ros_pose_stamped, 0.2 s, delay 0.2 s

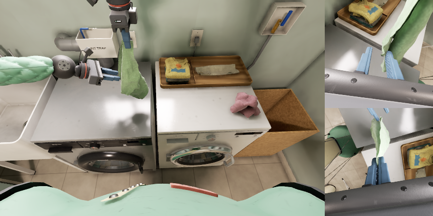R 628 129 392, -1 0 -100, 100 0 -1, 2. L 655 221 209, 32 -79 -53, -93 -38 0, 29. Base. Head 0 56. Camera 134 7 722, 55 0 -83, 0 -100 0
right_pose: {position: {x: 0.6276, y: 0.1293, z: 0.3923}, orientation: {x: -0.707, y: -0.707, z: 0.004, w: 0.002}}
right_gripper: {position: 0.0019}
left_pose: {position: {x: 0.6545, y: 0.2211, z: 0.2092}, orientation: {x: 0.725, y: -0.487, z: 0.405, w: 0.271}}
left_gripper: {position: 0.0293}
base: {forward: 0.0000, left: 0.0000, turn_left: 0.000}
head: {pan: 0.001, tilt: 0.977}

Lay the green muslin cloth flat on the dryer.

right_pose: {position: {x: 0.6274, y: 0.1295, z: 0.3924}, orientation: {x: -0.707, y: -0.707, z: 0.004, w: 0.002}}
right_gripper: {position: 0.0051}
left_pose: {position: {x: 0.6602, y: 0.2060, z: 0.1980}, orientation: {x: 0.725, y: -0.487, z: 0.405, w: 0.270}}
base: {forward: 0.0001, left: 0.0000, turn_left: 0.000}
